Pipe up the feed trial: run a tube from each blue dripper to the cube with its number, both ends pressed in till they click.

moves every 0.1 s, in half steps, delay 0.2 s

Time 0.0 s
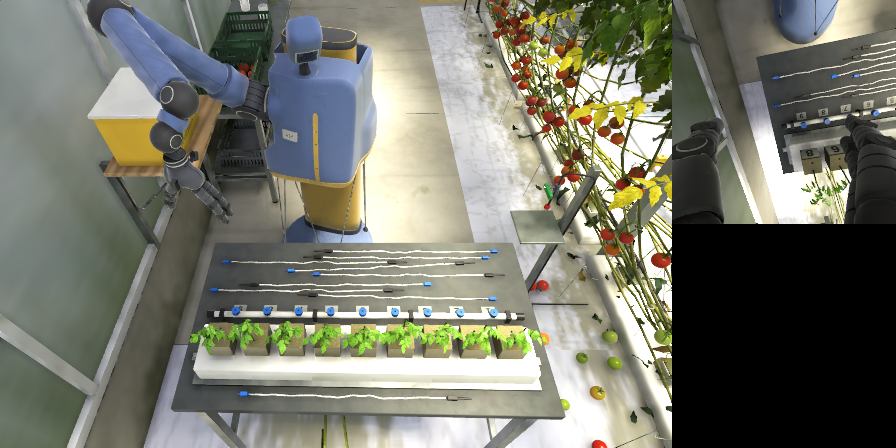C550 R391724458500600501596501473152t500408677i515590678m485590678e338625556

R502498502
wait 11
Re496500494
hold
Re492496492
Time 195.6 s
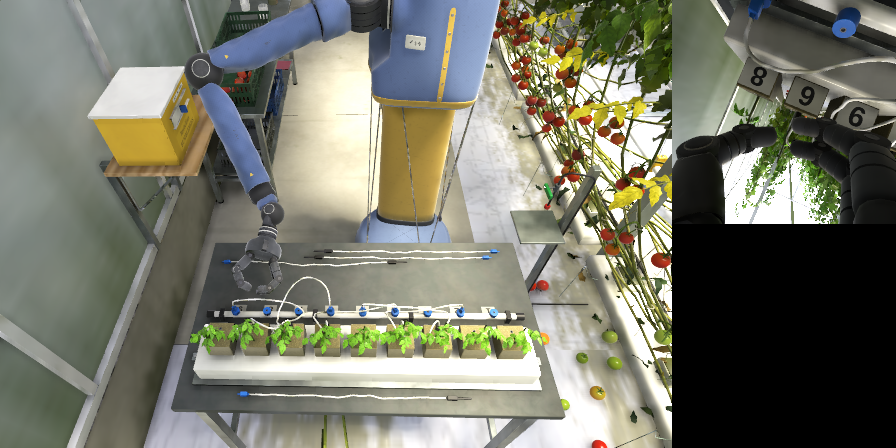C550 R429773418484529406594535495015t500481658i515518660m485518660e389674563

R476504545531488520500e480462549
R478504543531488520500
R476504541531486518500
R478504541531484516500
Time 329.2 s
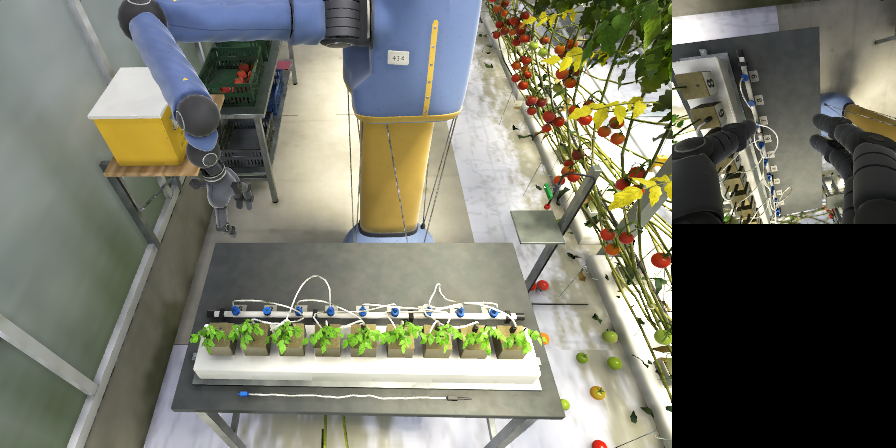C550 R422721447507599510521489597072t500452676i515546678m485546678e370618535

R450446494506494504500e526432491
R476470497e516466491
hold
hold
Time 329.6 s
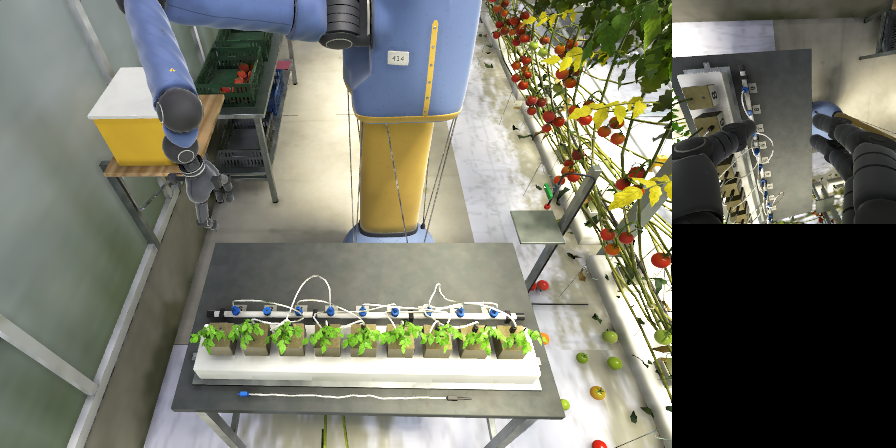C550 R411712446504599517517483597072t500452676i515546678m485546678e375602534

hold
hold
hold
R506496504
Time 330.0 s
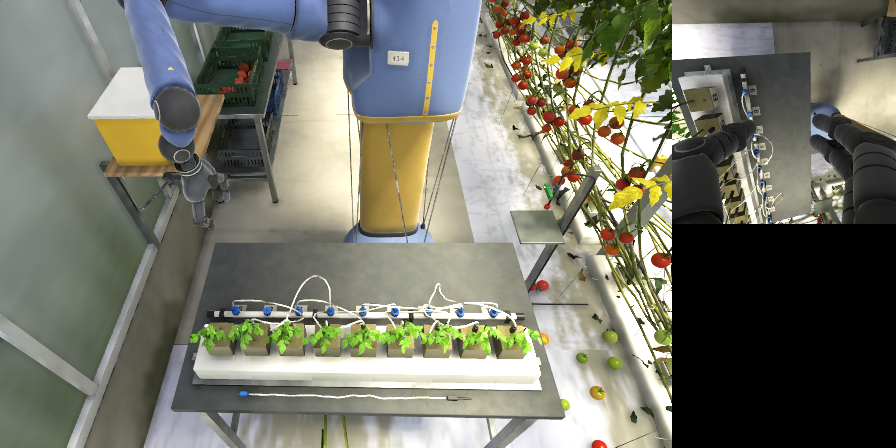C550 R410711446503598517516483597072t500452676i515546678m485546678e376601533

hold
hold
hold
B503498503
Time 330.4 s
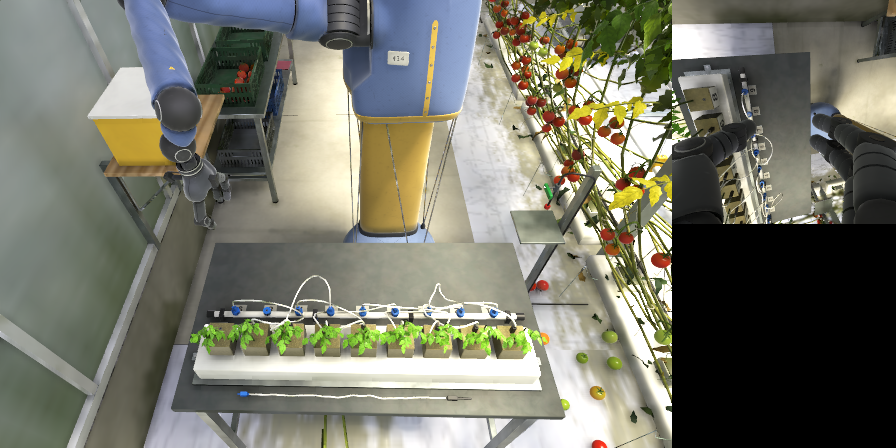C550 R410711446503599517516483597072t500452676i515546678m485546678e376601533

B511492511
R502498498 B523484522
B532478531
B536475535
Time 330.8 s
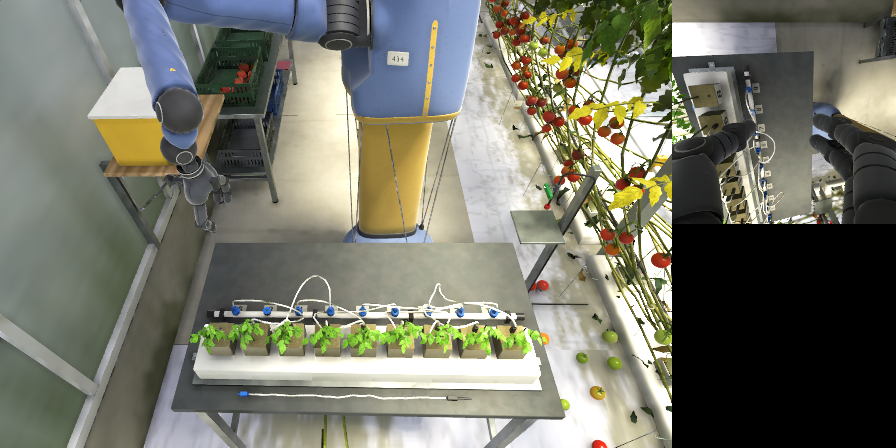C550 R412710440502599516514483598072t500452676i515546678m485546678e376601528

B533476533
B525482525
B513491513
hold
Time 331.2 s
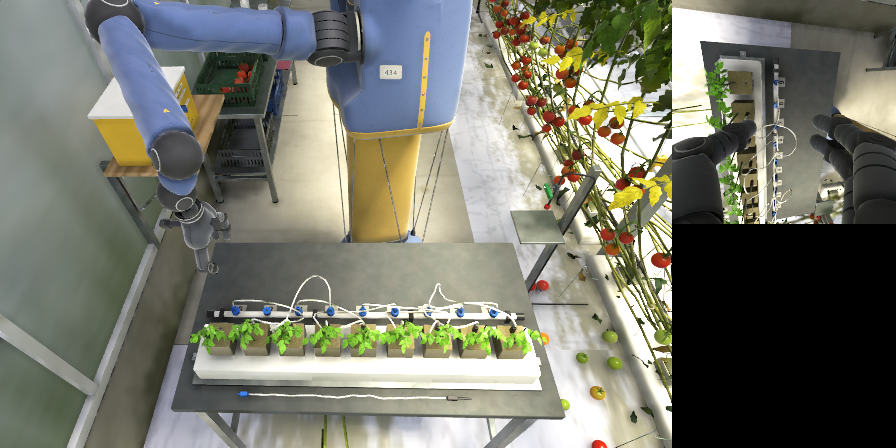C550 R417713408501598518504482598072t500452676i515546678m485546678e374601495

hold
hold
hold
hold
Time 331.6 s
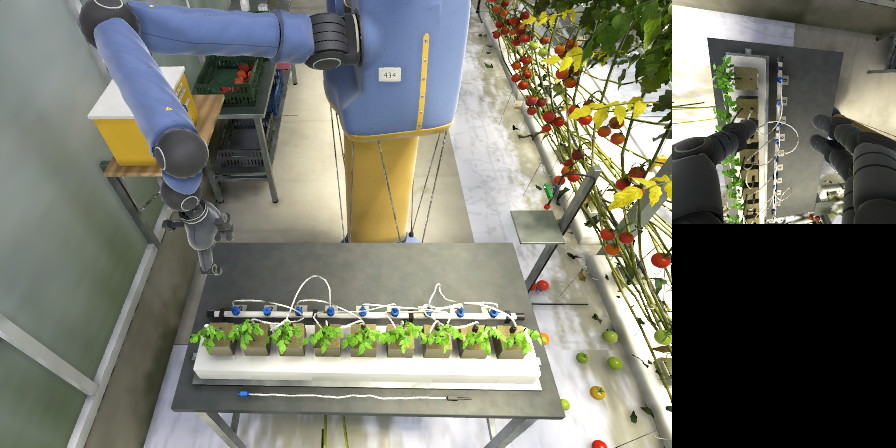C550 R420709409500599516503484599072t500452676i515546678m485546678e373601490

hold
hold
hold
hold
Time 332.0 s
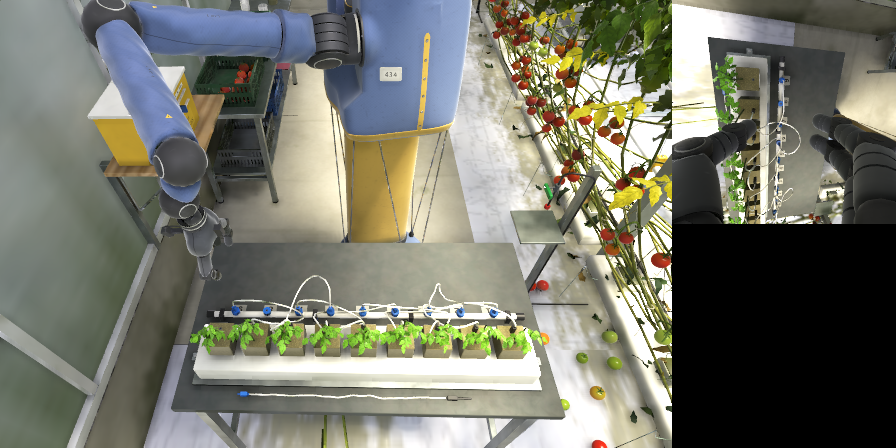C550 R419712405501598518503482598072t500452676i515546678m485546678e374601488

R505486470
R506478428
R507476406e564470427
R507478400e570472423
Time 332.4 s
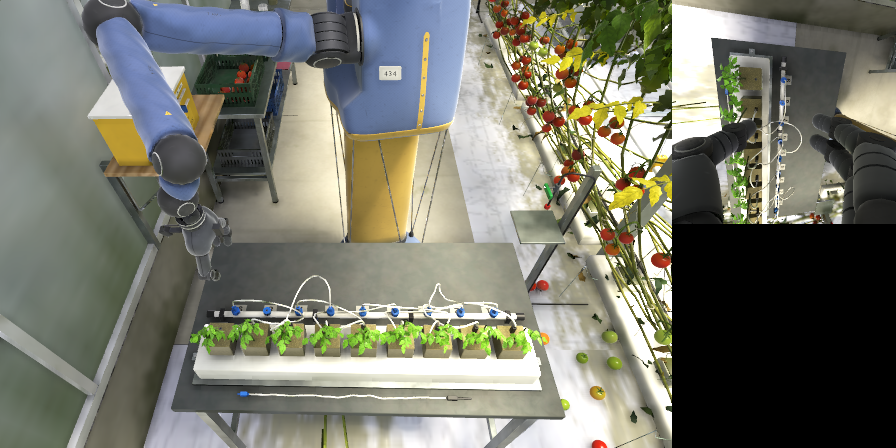C550 R420709402501599517503483599072t500452676i515546678m485546678e376600486

R507480400e572484421
R503484402e574494420
R501496404e578506418
R501510404e580520414
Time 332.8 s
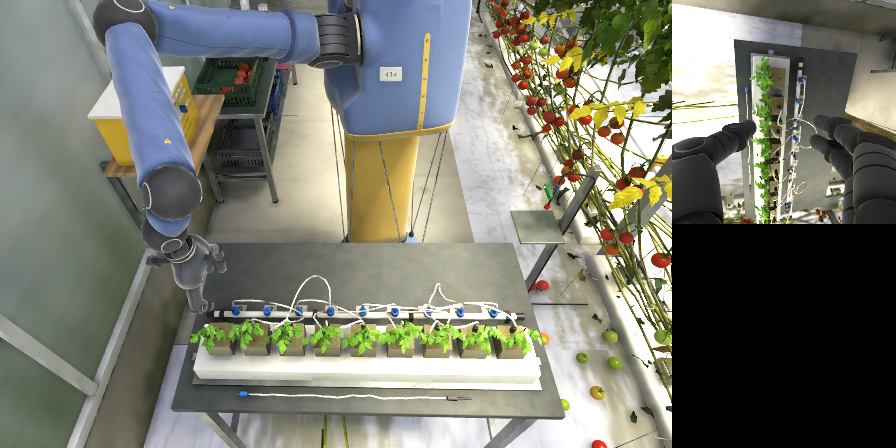C550 R421706379501598518503482598072t500452676i515546678m485546678e391594469

R501530406e580536414
R500546414e576548418
R497566430
R497580444
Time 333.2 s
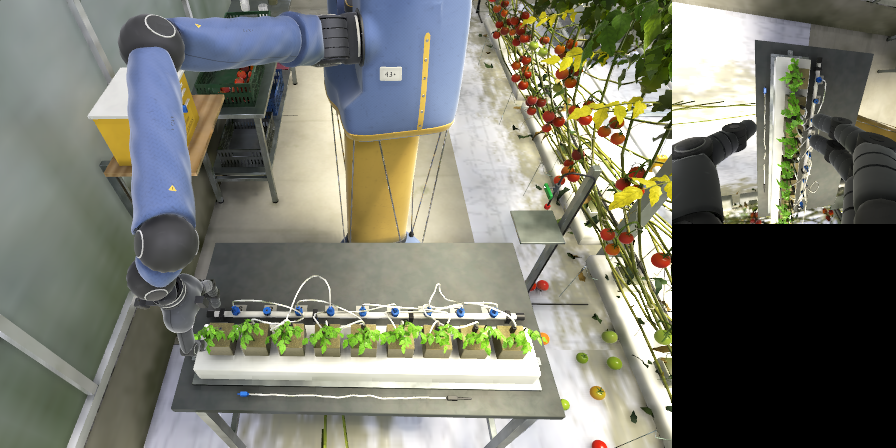C550 R421710357501598519503481598072t500452676i515546678m485546678e409596451

R496590462
R497594474
R499598486
R500602492e509586474
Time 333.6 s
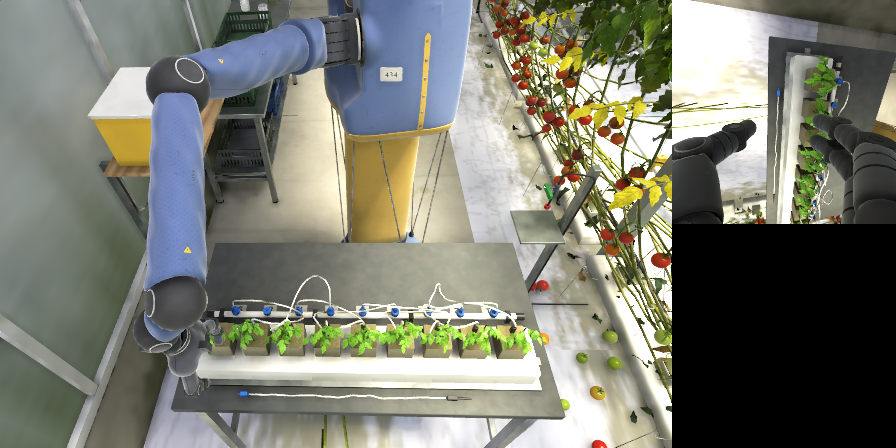C550 R420729344501598519503481598072t500452676i515546678m485546678e421610438

R500602498e505590478
R498602502e505588482
R500602506e505596484
R500602508
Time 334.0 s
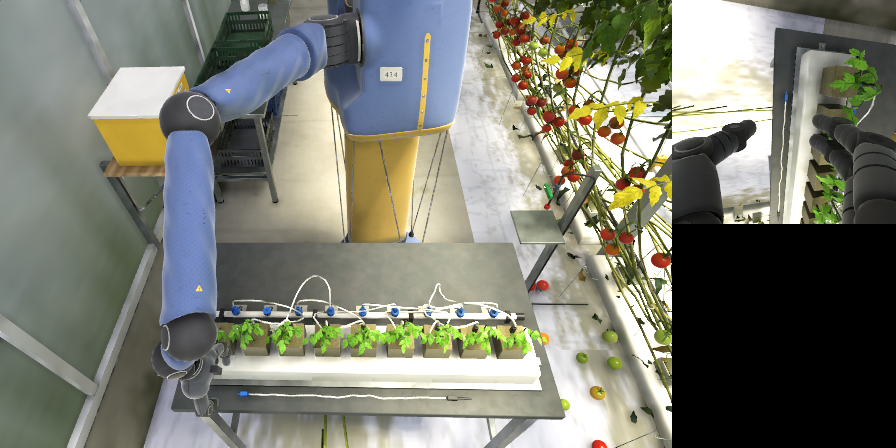C550 R420753342501598518503482598072t500452676i515546678m485546678e423626433

R502602510
R503598512498500502500e515590489
R501592514e512590495
R501586518e514574493
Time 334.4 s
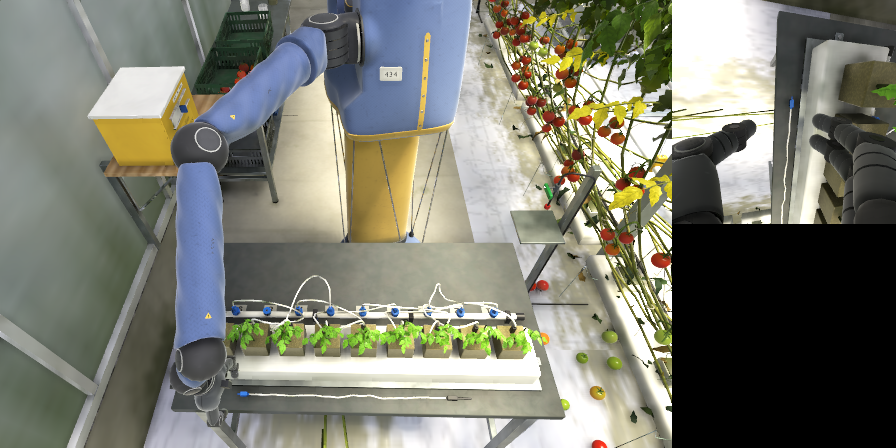C550 R420776343501598518503482598072t500452676i515546678m485546678e423643430

R501570516e514568499
R501552514e512564499
R502528510e514544499
hold
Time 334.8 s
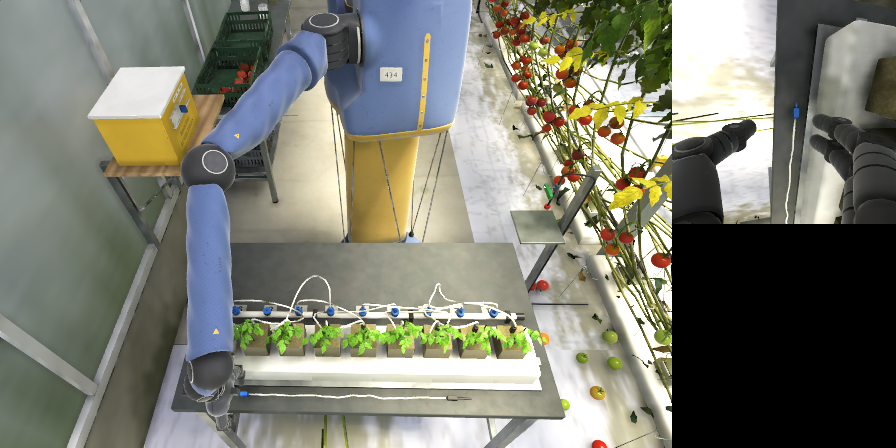C550 R420795345500598518503482598072t500452676i515546678m485546678e424658430

hold
hold
hold
hold
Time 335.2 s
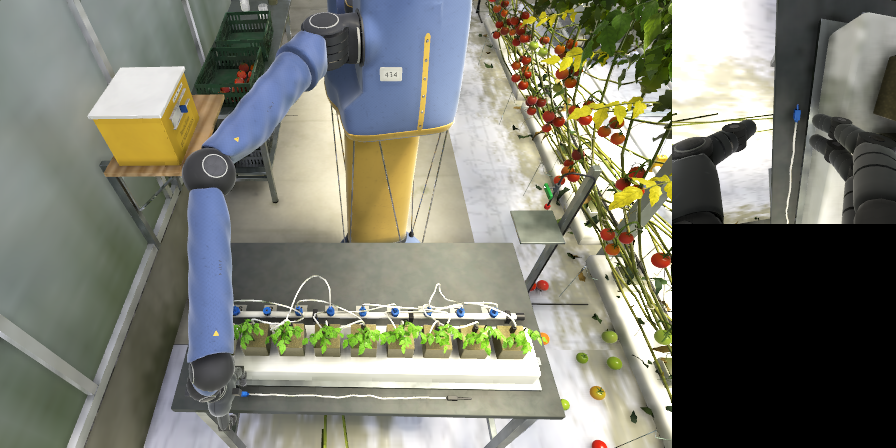C550 R420797346500599517503483598072t500452676i515546678m485546678e423661431

hold
hold
hold
R500496504
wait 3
R504522510
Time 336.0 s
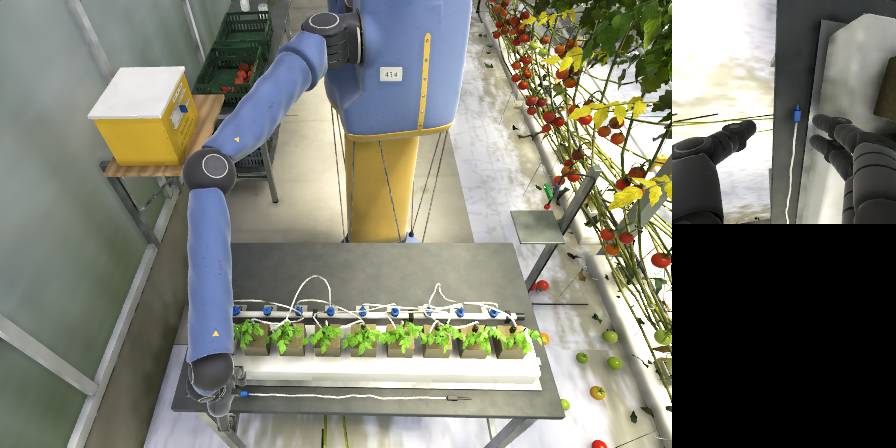C550 R420797345500599517503483598072t500452676i515546678m485546678e423661431

R505548514
R505552514
R504542510
R504532506
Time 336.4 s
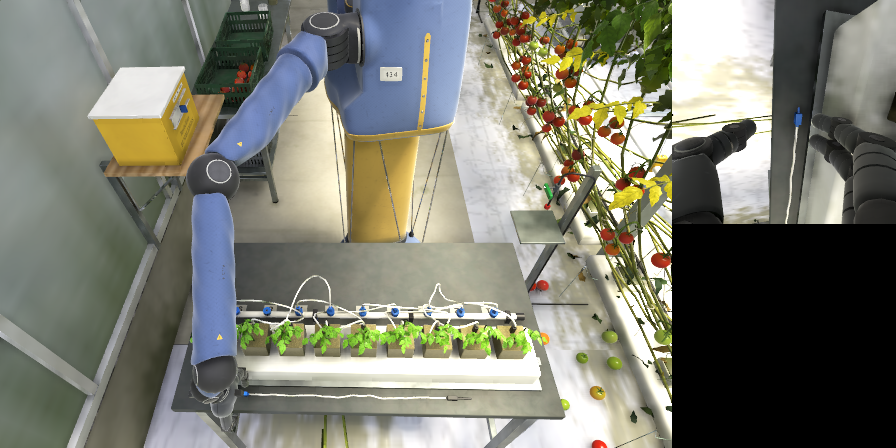C550 R421805347500598518503482598072t500452676i515546678m485546678e424665431

R504526506
R502518504
R500514504
R502508502496500500500
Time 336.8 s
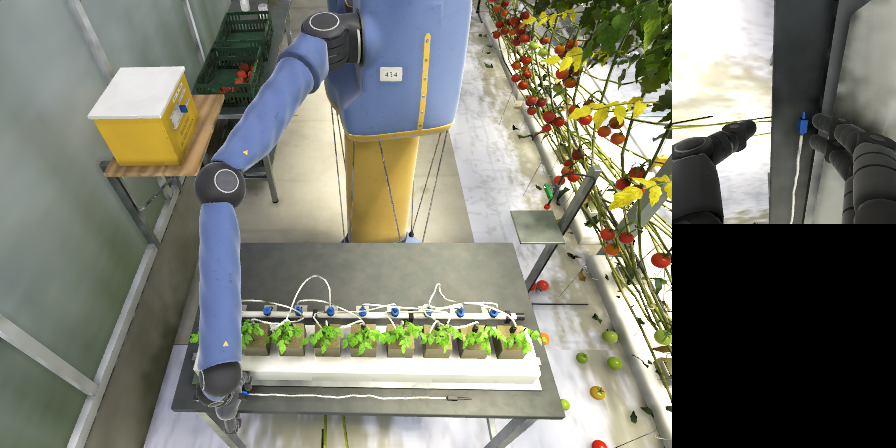C550 R421813348500598518503482598072t500452676i515546678m485546678e427671431

R502502496492500500500
R500496492492500502500
R499494488490500502500
R501492486490500500500
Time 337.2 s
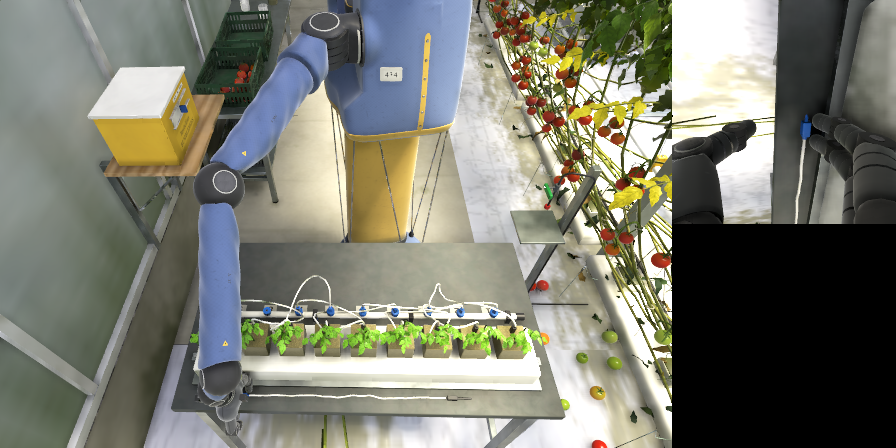C550 R421815346500599514503486599072t500452676i515546678m485546678e426673431

R501492488490500500500
R503492486
R501494488
R502496492
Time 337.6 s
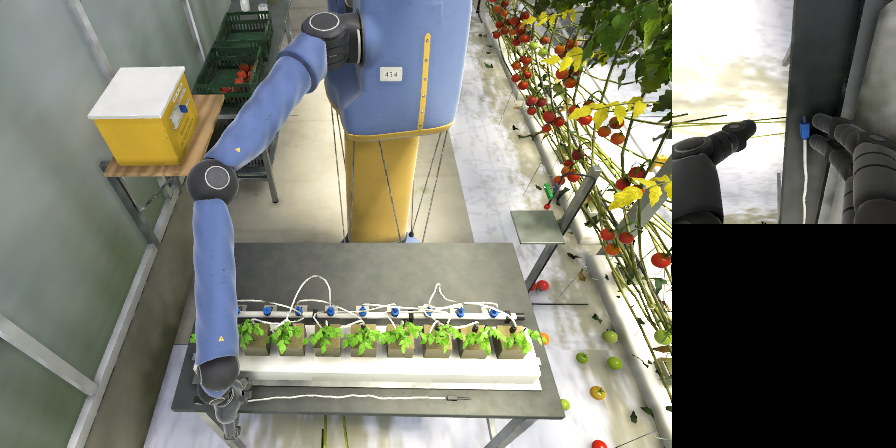C550 R421814342500600507503493600072t500452676i515546678m485546678e422671433

R502494500
R502480506
R501466512t500504494i500496494m500496494
R505466518502500500500t500509489i500488482m500488482
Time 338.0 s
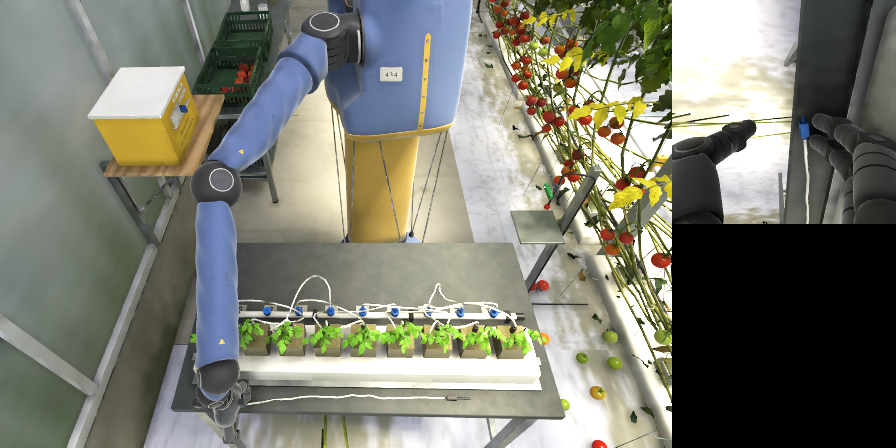C550 R421814341500600507503493600072t500452676i515546678m485546678e424672432

R511474525504500500500t500512483i500489483m500488483
R515480523506500500500t500511487i500490488m500490488
R513482525508500500500t500507492i500490496m500490496
R513480525508500500500t500504497i500489499m500488499
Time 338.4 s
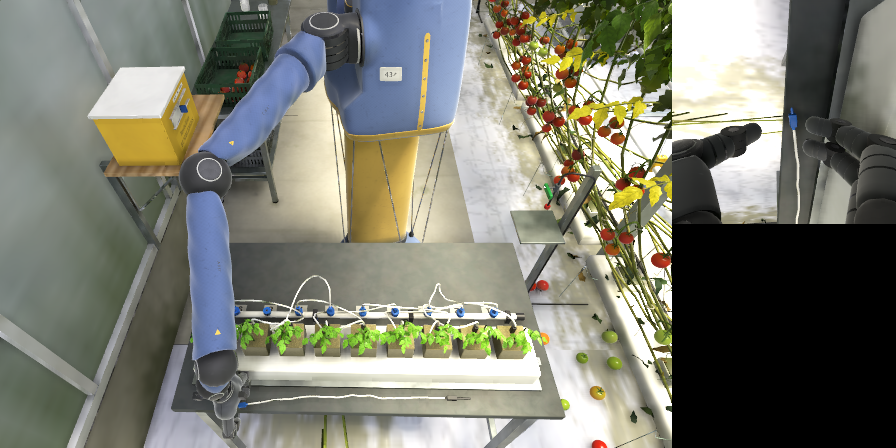C550 R422808344500600509503491600049t500463663i515534662m485534662e419667434

R511480523506500500500t500503500i500488500m500488500
R507486516t500505500i500495500m500496500
Rt500506500i500495500m500496500
Rt500506500
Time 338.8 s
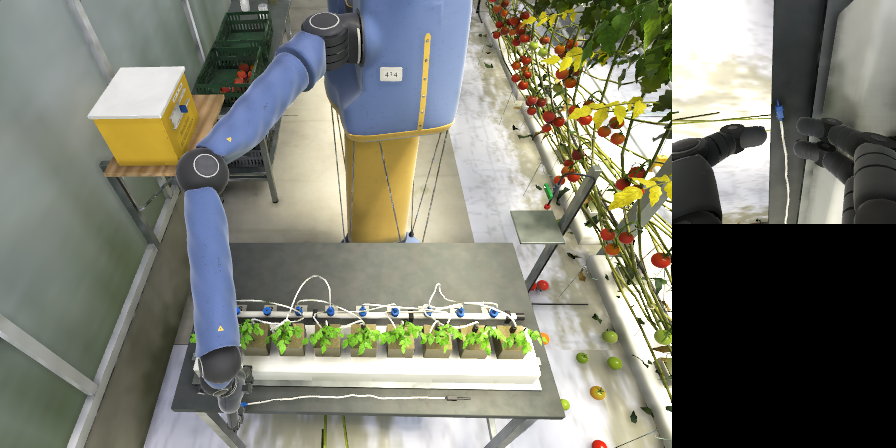C550 R424804349500599513503487599030t500469658i515522660m485522660e418664434

hold
Rt500504500
Rt500504500
Rt500501500i500498500m500499500
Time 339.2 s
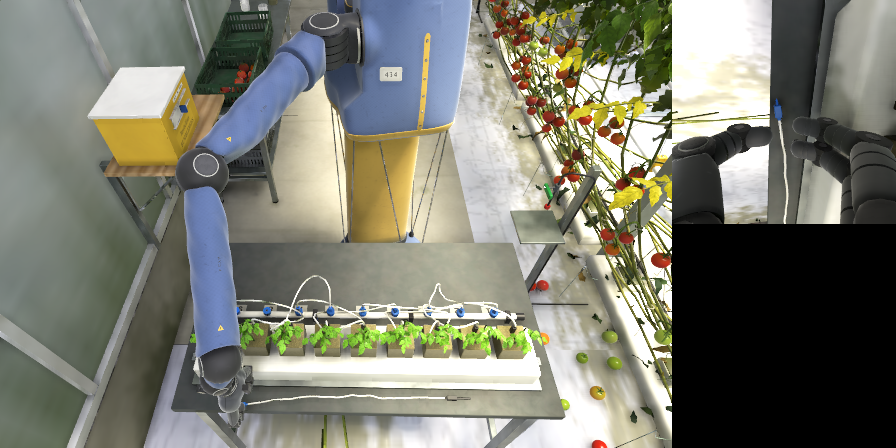C550 R424804349500599514503486599021t500475658i515519660m485519660e418664434

R502496504t500505497i500495498m500495498
Rt500502500i500499500m500499500
Ri500502501m500501501
R502500504i500503501
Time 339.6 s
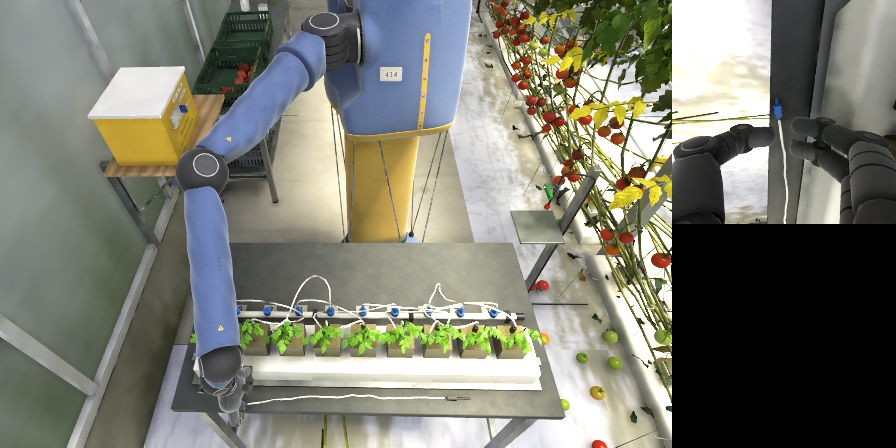C550 R424804349500599514503486599015t500479657i515516659m485517659e418664434

R502520504500494500500
R502540502500488500500
R504544500500488500500
R504536502500490500500
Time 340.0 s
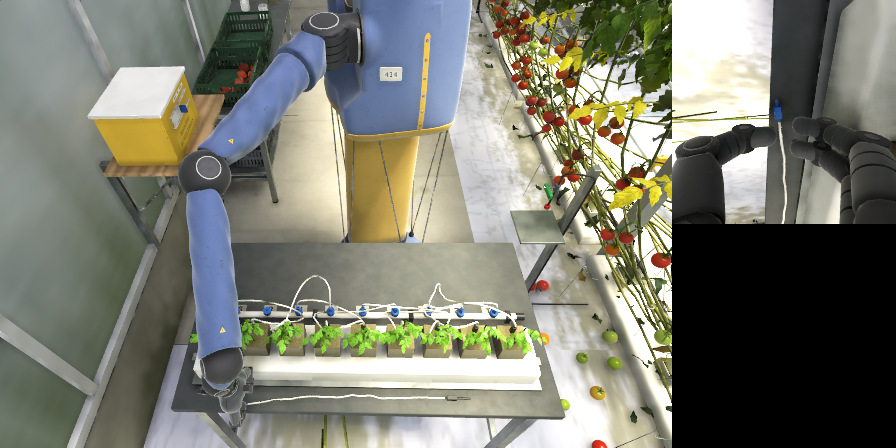C550 R424808349500599514499486599016t500480659i515519660m485519660e419665434

R502528504
R502526506
R500518506m500502500
R500514506
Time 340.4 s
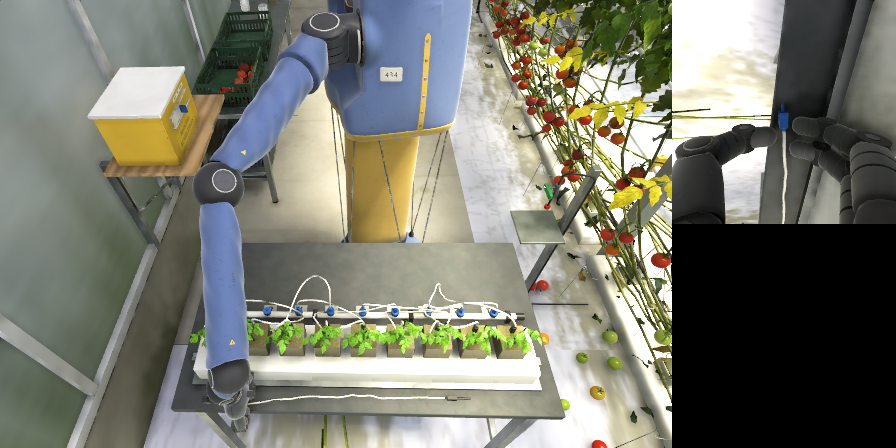C550 R425816348499599515494485599016t500480659i515519660m485518660e425672431

hold
hold
Rt500504501i500495500m500496500
Rm500495500
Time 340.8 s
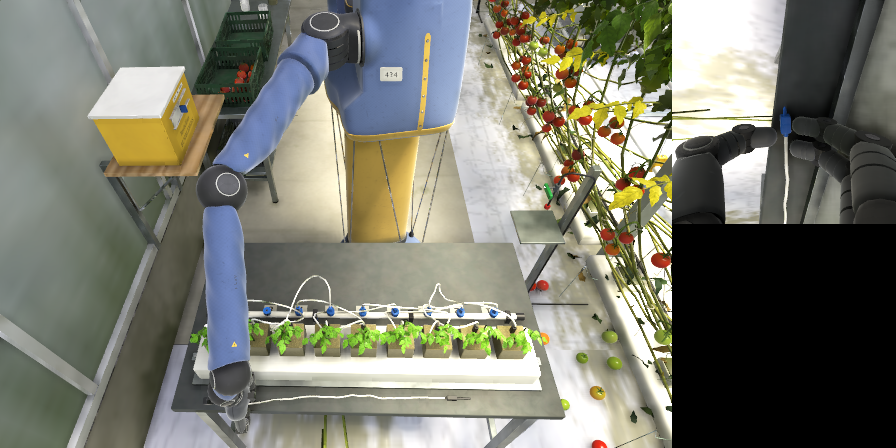C550 R425819348499599515494485599016t500480658i515519660m485518660e427675431

Ri500495500
Rt500503501i500495500m500495500
Rt500503501i500495500m500495500
Rt500498501i500499500m500495500
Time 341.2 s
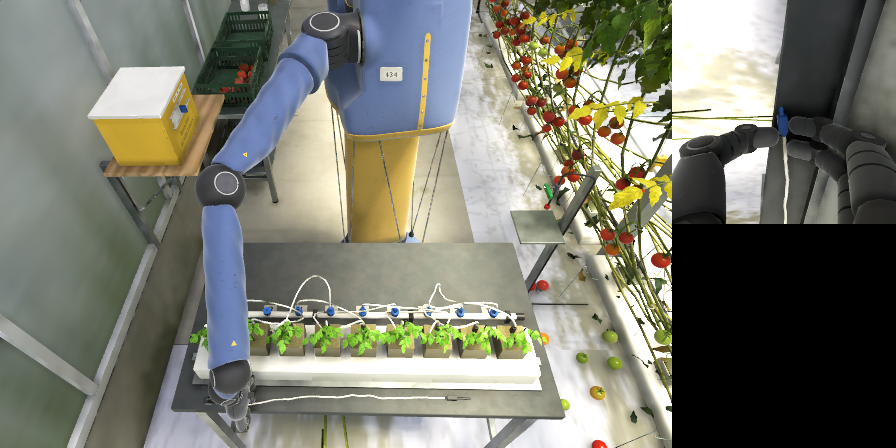C550 R425819348499599514494486599009t500483658i515514660m485514660e426674432

Ri500501500m500495500
Rm500494499
R500502506500500500500m500494500
Rm500494500
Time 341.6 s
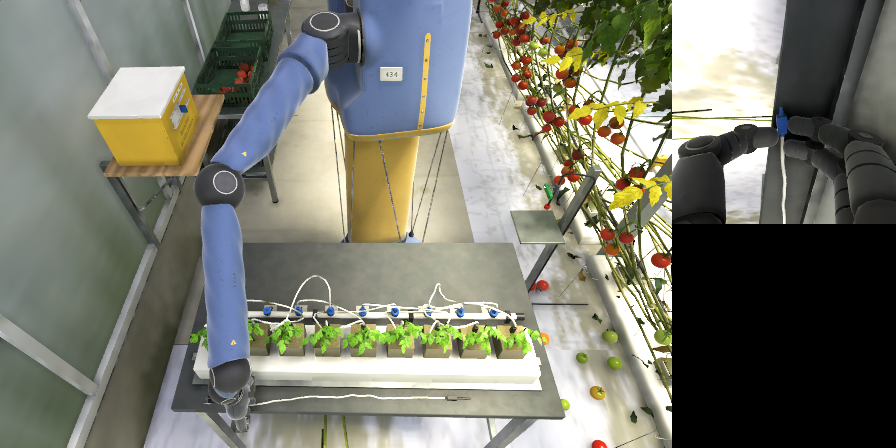C550 R425819348499599514494486599007t500482658i515513661m485509661e425674432

Rt500501501i500498499m500499499
R502500506t500504500i500495498m500498498
Rt500506498i500493497m500497497
Rt500507498m500496497
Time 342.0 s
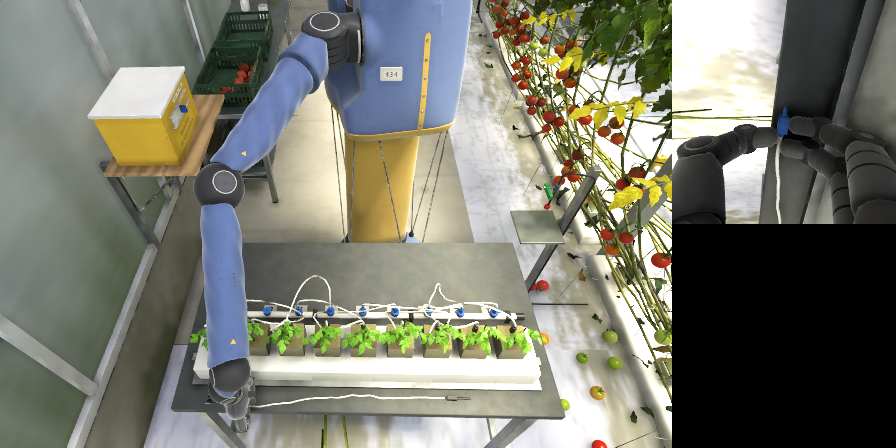C550 R425819348499599513493487599005t500482658i515514661m485506661e425674432

hold
hold
hold
R502482508
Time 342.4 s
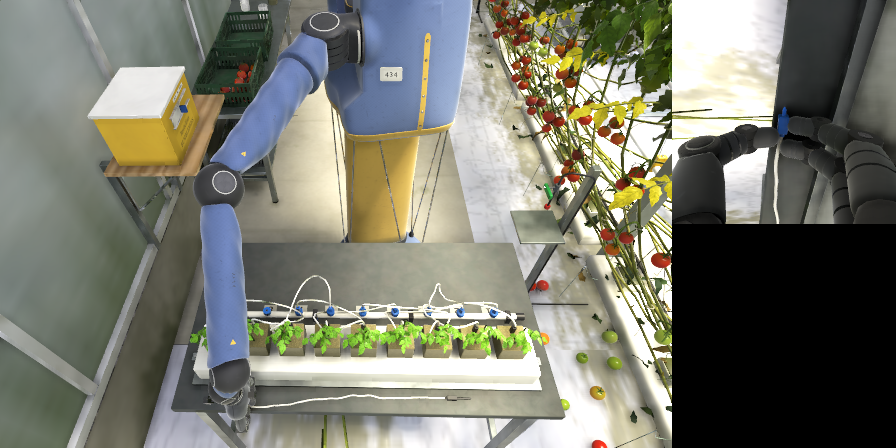C550 R425819348499599513493487599004t500483657i515513660m485506660e425674432

R502460508
R506440504t500505498m500496498
R510426504t500503499i500496498m500497499
R516410503m500498499
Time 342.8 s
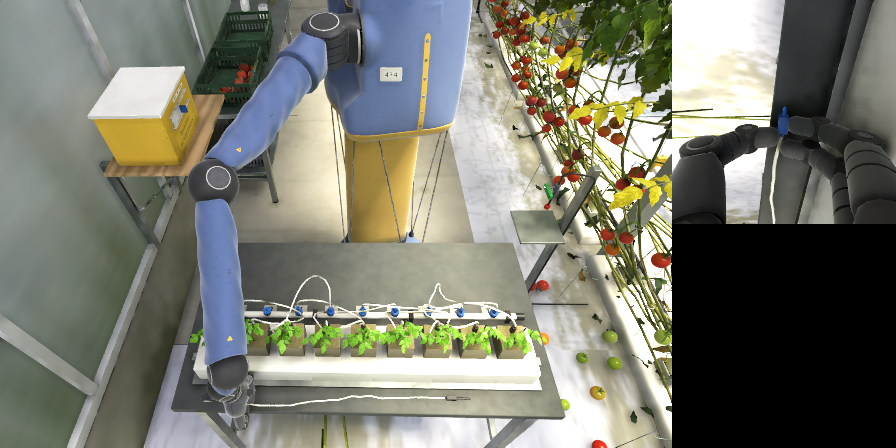C550 R425814349499599513493487599004t500484658i515513661m485506660e422671433

R520400501e496440498
R526394501t500504499m500497498e498440498
R530392501i500495498m500496498
R532394502t500505498m500495497
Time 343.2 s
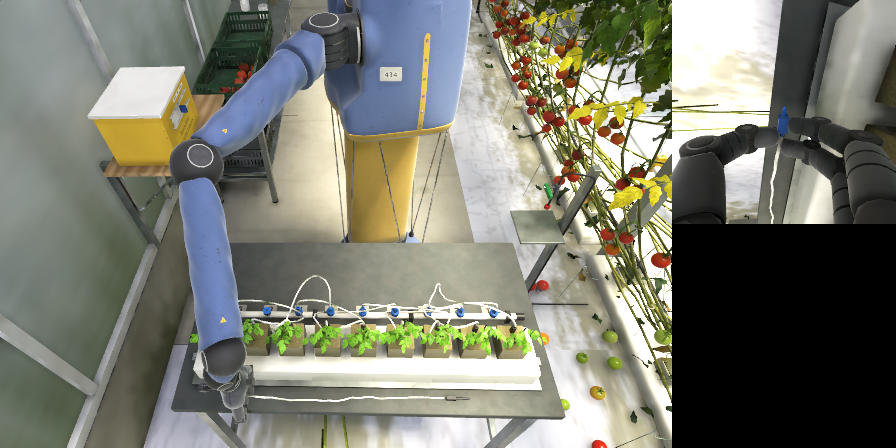C550 R428794348499599513493487599004t500483658i515513661m485507661e416657435

R534394502i500494497
R536394502t500506497i500493497m500494497
R538396502
R538396502e518452493
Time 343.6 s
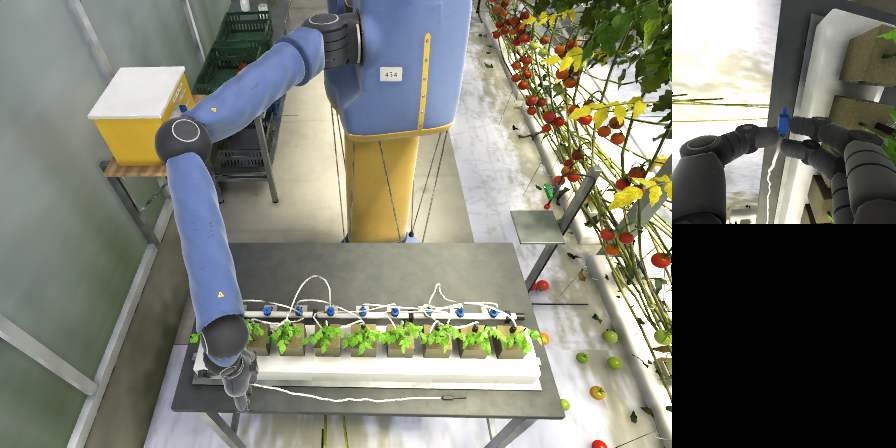C550 R435771348499599513494487599004t500484658i515513661m485506661e412644437

R540396500t500507497e526438491
R542396500e532428492
R542396502500498500500
R540396504492496498500t500506498m500495497
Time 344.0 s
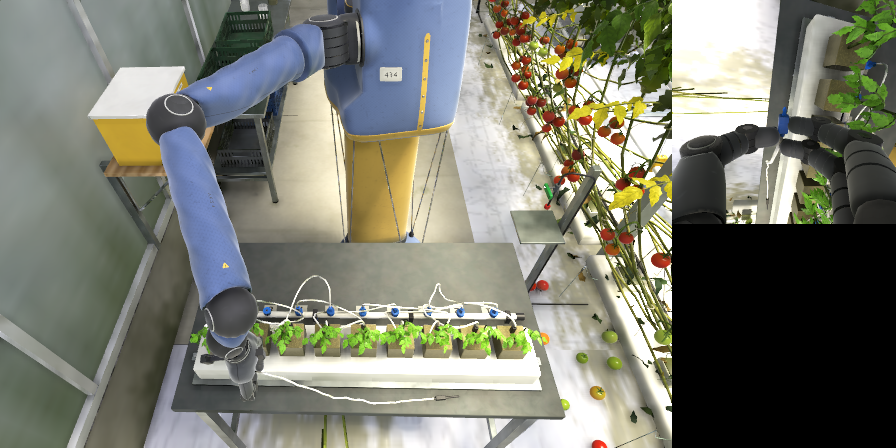C550 R443748348499599513494487599003t500484658i515513661m485506661e413630438

R538398504486494493500t500505498i500494497m500496497
R536398504482492493500
R540396504480492493500t500504498i500495497m500496498e470458535
R542396504480490493500i500495498m500497498
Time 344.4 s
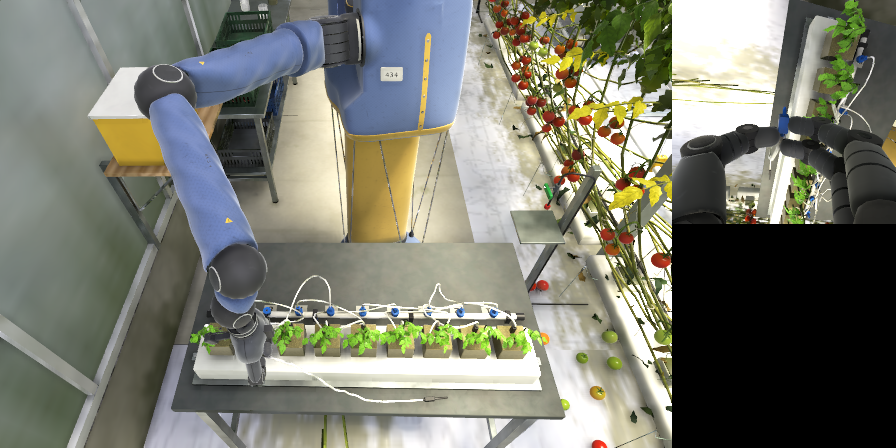C550 R452726348501600505490495599003t500484659i515513661m485506661e410617442

R542396502480490491500
R540398502480492491500
R538398504478492493500
R538398504478490493500e476474533
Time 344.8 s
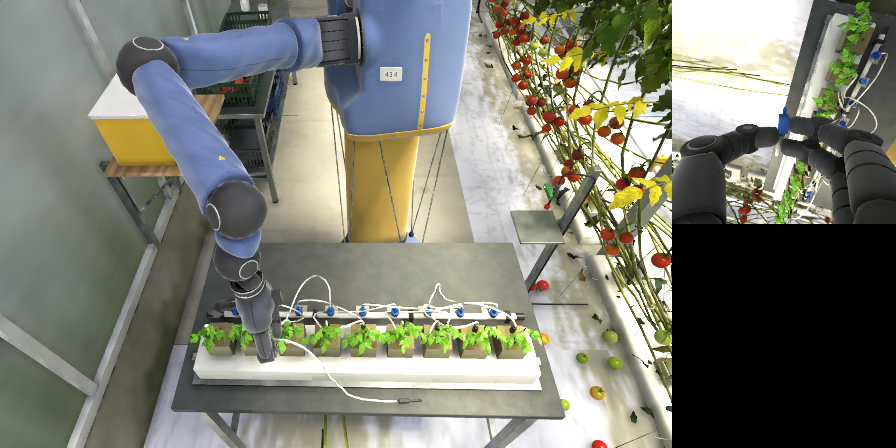C550 R461703348507599489483512598004t500484659i515513661m485507661e403607451

R538398504480490491500e478476531
R538396504480492491500e481480529
R538396504478492493500e481482529
R538398504478492493500e481486527
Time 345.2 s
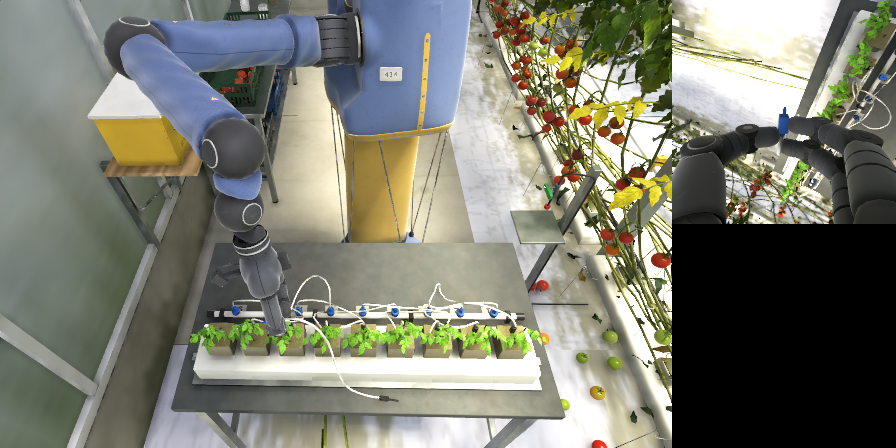C550 R469681347513596474477528593004t500484659i515513661m485507661e397601460

R536398506480492493500e483486525
R534396506478490493500e483486527
R534396506478490491500e483488527
R532398506480492491500e485490523
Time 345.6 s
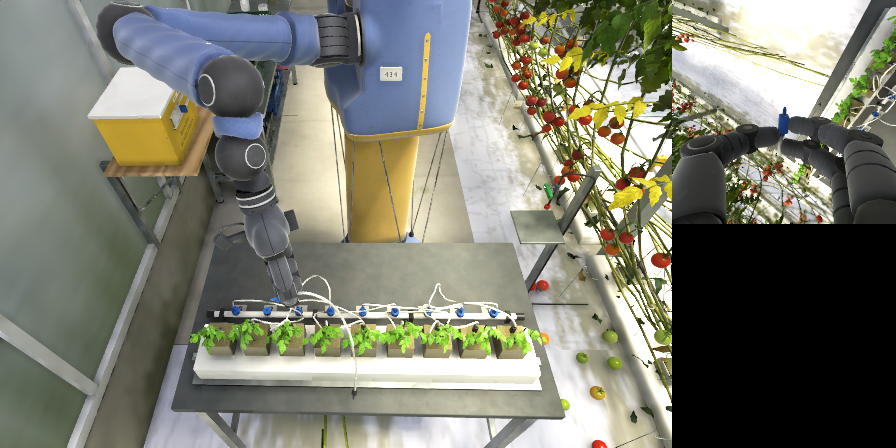C550 R476658347520590460473544586004t500484659i515513661m485507661e393596466

R532396506478490493500e487490521
R532396508478490493500e487492521
R530394507478492493500e487494521
R528396509478492493500e487494519
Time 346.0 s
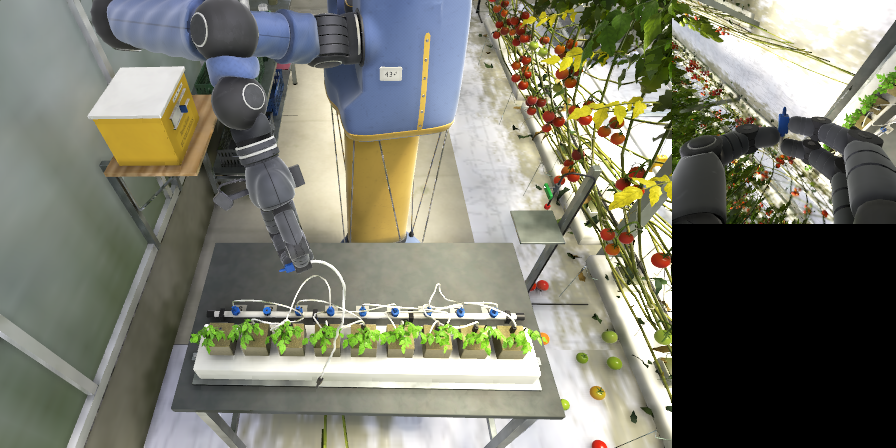C550 R483636348528581448470559575004t500484659i515513661m485507661e390592472

R526396509478490493500
R523396511478490491500i500494497m500495497
R521394513478492491500t500505498
R517392515478492493500t500506497i500493496m500494496
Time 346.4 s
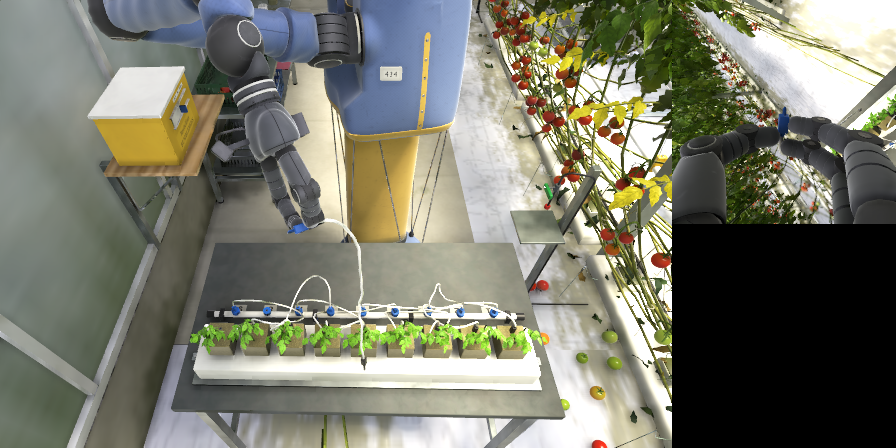C550 R489612349536570438469572562004t500484659i515513661m485507661e388588476

R515396515480492493500
R513404515484492493500t500507497i500492496m500493496
R509416514488494495500t500505498i500494497m500495497
R505450510
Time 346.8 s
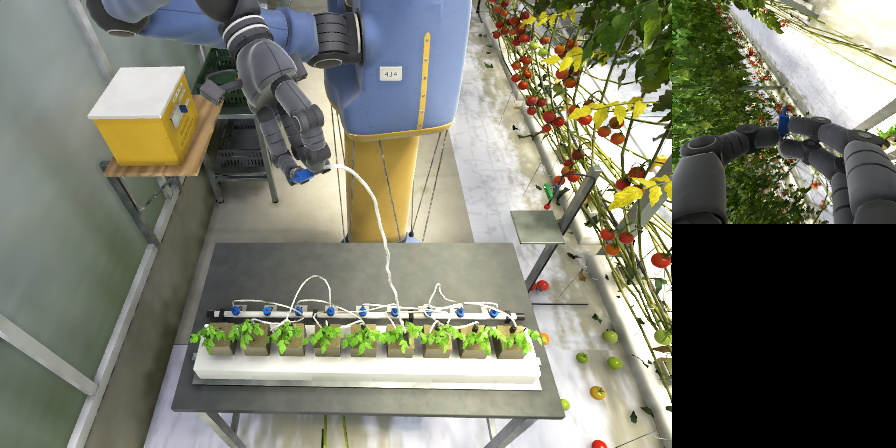C550 R493589351544558431470582549004t500484659i515513661m485507661e386587480

R504482506498500500500
hold
Rt500504499i500495498m500497498
hold
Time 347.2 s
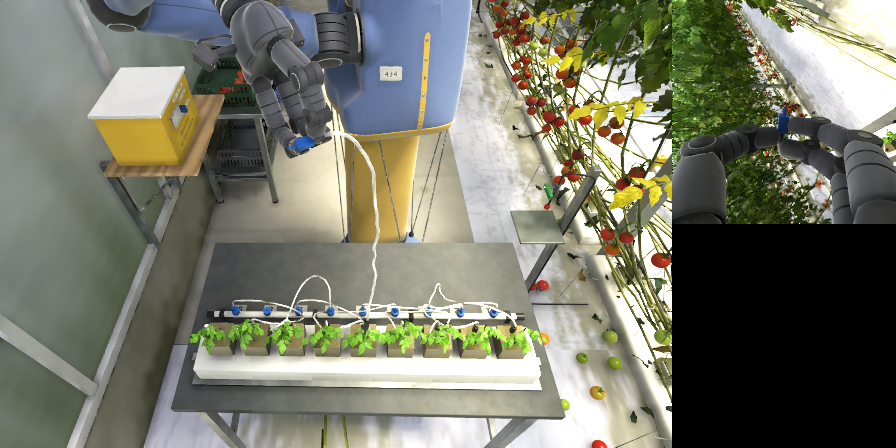C550 R493580352546555430470584546003t500484659i515513661m485506661e387585481

hold
R506498506t500504498
hold
hold
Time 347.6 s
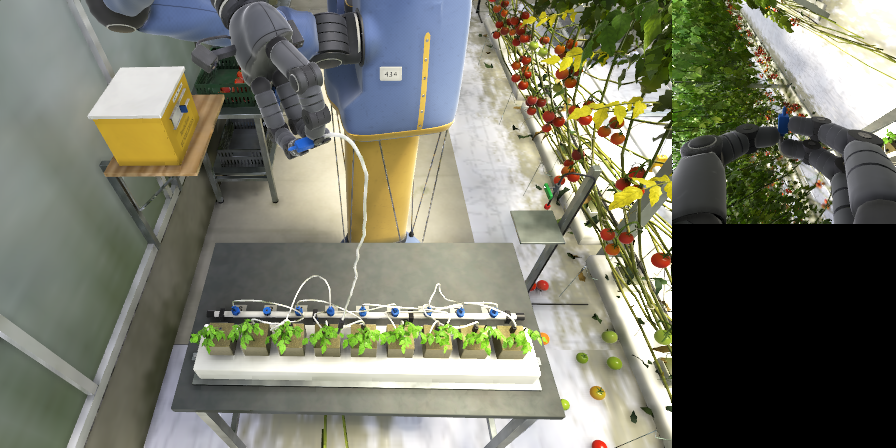C550 R493581352546554430470584546004t500484659i515513662m485507661e387585481

hold
hold
B495505497
B486513491
